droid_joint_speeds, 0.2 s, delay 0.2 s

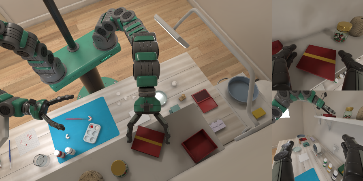R joints 41 3 23 34 50 18 -49, 532 -243 1171, 68 73 -7, 74 -67 13, 126, tips 0 -75 146, 12 74 147, -12 74 147. L joints 36 24 -27 -10 26 25 82, 863 -51 1271, 71 -54 -45, -64 -76 -9, 114, tips 0 66 145, 12 -65 147, -12 -65 147. Camera 972 -145 1938, -38 24 -89, 61 79 -5

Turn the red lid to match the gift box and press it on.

[0.00, 0.00, 0.00, 0.00, 0.00, 0.00, 0.00, 0.00, 0.000, 0.000, 0.000, 0.000, 0.000, 0.000, 0.000, 0.000, 0.000, -0.47, 0.00, 0.42, 0.06, 0.72, 0.07, -0.69, 0.10, 0.000, 0.000, 0.000, 0.000, 0.000, 0.000, 0.000, 0.000, 0.000]
